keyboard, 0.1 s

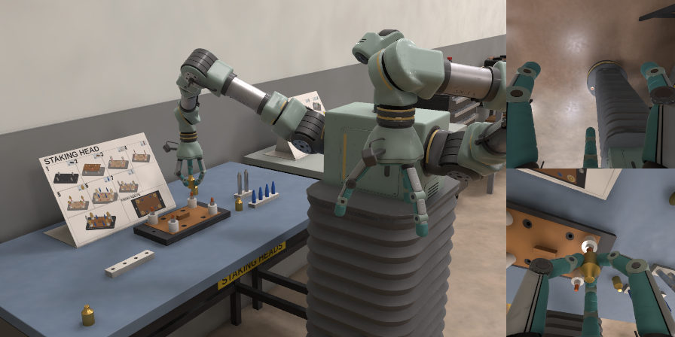R -228 577 1716, 0 100 1, 78 -1 62, 20, tips 0 -18 145, 16 9 145, -15 9 145. L 225 332 815, 0 100 0, -99 0 14, 142, tips 0 82 147, 71 -41 147, -71 -41 147. Base. Camera 698, -1 30 95, 100 2 0

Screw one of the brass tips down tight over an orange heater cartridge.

R> f1 x15
